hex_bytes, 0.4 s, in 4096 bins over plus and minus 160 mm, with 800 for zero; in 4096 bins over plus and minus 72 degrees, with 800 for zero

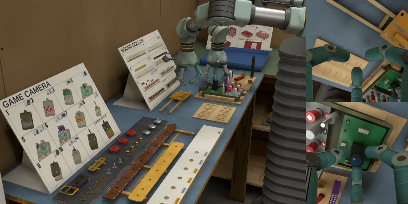R 290 585 1673, 0 100 1, -81 0 59, 30, tips 0 -23 146, 20 11 146, -20 11 147. L 138 551 1531, 0 100 0, -58 0 81, 27, tips 0 22 133, 18 -10 132, -18 -11 133. Base. Camera 663, 0 38 92, 100 0 0

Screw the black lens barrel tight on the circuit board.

8027FA7F680080232BD7880083B8007D27E580182B7EF801800800800800800800CED800800800800800800800800800800800800
